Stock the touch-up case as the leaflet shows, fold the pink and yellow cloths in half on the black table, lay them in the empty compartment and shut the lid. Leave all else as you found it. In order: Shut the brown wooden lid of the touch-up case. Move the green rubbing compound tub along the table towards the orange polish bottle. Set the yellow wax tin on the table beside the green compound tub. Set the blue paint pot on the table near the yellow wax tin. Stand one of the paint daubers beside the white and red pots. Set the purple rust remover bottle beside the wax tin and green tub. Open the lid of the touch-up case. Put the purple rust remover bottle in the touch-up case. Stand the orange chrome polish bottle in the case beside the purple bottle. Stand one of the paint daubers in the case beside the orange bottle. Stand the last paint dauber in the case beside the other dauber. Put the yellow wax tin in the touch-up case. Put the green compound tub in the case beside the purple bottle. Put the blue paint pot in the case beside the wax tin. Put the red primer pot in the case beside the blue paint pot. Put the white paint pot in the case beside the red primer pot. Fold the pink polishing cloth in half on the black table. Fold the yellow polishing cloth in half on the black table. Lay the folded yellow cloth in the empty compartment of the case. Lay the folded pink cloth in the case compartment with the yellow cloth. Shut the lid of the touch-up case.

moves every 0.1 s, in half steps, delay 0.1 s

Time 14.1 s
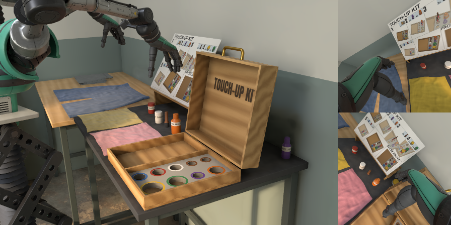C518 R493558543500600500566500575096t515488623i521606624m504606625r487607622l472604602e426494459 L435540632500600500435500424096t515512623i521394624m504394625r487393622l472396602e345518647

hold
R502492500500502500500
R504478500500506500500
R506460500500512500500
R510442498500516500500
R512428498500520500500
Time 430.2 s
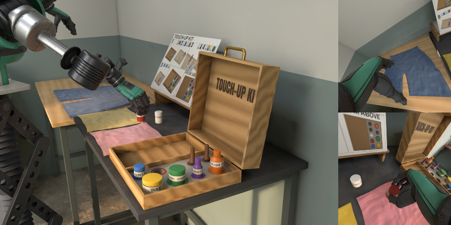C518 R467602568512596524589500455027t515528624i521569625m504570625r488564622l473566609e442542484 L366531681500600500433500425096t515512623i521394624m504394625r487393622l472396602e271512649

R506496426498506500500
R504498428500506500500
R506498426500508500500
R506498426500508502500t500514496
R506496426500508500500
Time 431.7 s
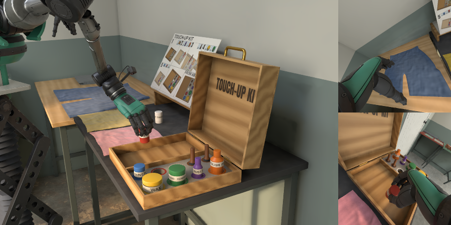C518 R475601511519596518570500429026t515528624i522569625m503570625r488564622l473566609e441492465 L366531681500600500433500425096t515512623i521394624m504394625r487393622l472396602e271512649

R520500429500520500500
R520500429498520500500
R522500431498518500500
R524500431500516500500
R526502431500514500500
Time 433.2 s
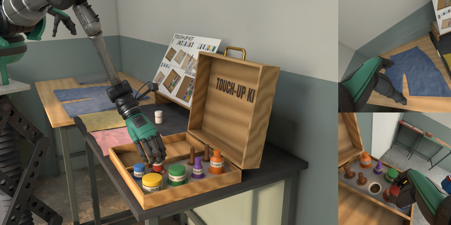C518 R488607474523596512546500411026t515528624i522569625m503570625r488564622l473566609e439486464 L366531681500600500433500425096t515512623i521394624m504394625r487393622l472396602e271512649

hold
R500500502500496502500
R500502502498494504500
R502504502496494504500
R502506502498494502500
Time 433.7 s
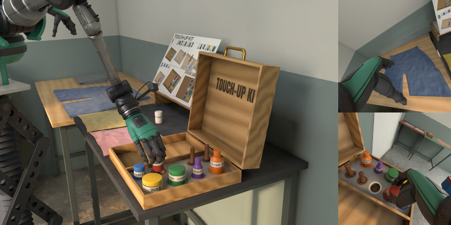C518 R488608474522597512548500412026t515528624i521569625m505570625r488564622l473566609e439486464 L366531681500600500433500425096t515512623i521394624m504394625r487393622l472396602e271512649

R500506502
R500506500500498500500
R500508498
R500508498
R500508500
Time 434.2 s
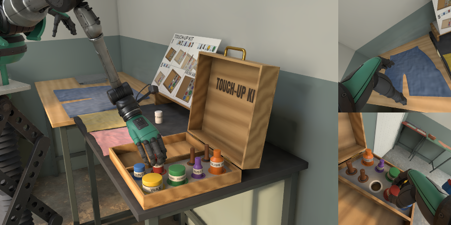C518 R488609475521597511550500414026t515528624i521569625m505570625r488564622l473566609e439488464 L366531681500600500433500425096t515512623i521394624m504394625r487393622l472396602e271512649

R500508502
R500508500
R500508500
R498508500
R500508500
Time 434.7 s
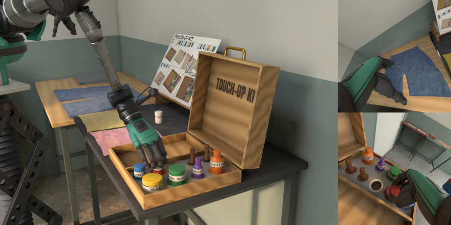C518 R488612475521597511550500414026t515528624i521569625m505570625r488564622l473566609e440490464 L366531681500600500433500425096t515512623i521394624m504394625r487393622l472396602e271512649

R500508500
R500508500
R498508500
R498508500
R500498500
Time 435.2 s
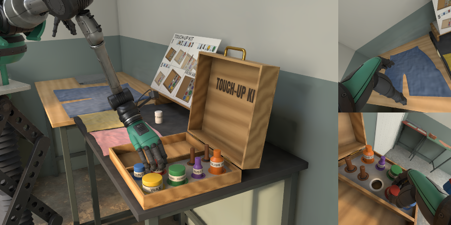C518 R488614475521597511550499414026t515528624i521569625m505570625r488564622l473566609e440492463 L366531681500600500433500425096t515512623i521394624m504394625r487393622l472396602e271512649

hold
hold
hold
R498500500
hold
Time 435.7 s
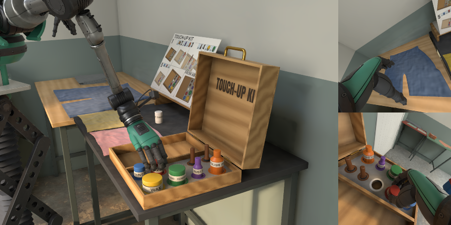C518 R488614475521597511550500414026t515528624i520569625m505570625r488564622l473566609e440492463 L366531681500600500433500425096t515512623i521394624m504394625r487393622l472396602e271512649

Rt500509498i500496499m500496499
Rt500501500i500499500m500499500
Rt500499500i500501500m500501500r500501500l500501500
Rt500499500i500502500m500502500r500502500l500502500
Rt500498500i500502500m500502500r500503500l500503500
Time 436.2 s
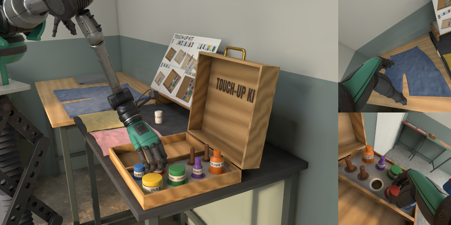C518 R488614475521597511550499414029t515526624i521570625m504571625r488565622l473566609e440492463 L366531681500600500433500425096t515512623i521394624m504394625r487393622l472396602e271512649

Rt500498500i500502500m500503500r500503500l500503500
Rt500492500i500506500m500506500r500510500l500510500
Rm500504500r500510500l500510500
Rt500494500i500503500
hold
